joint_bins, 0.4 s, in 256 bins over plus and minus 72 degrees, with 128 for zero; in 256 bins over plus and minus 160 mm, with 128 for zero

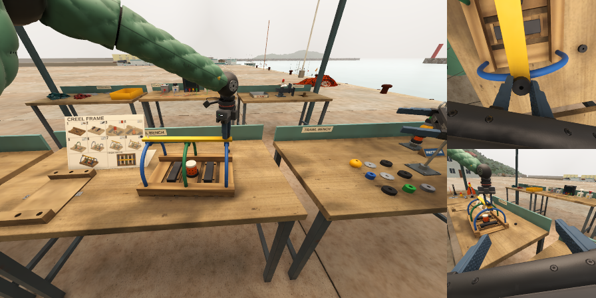R joints -7 61 46 106 -50 69 -58, 584 -657 355, 63 77 -7, 76 -60 26, 110. L joints 132 11 -129 95 -47 65 122, 752 -70 242, 0 0 -100, 89 -45 0, 29. Torso joints 532. Base. Head -4 31. Camera 148 -14 534, 85 -6 -52, -7 -100 -1

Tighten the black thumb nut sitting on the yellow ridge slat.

128 128 128 128 128 128 128 255 117 135 143 128 113 139 59 0 128 128 128 128 128 128
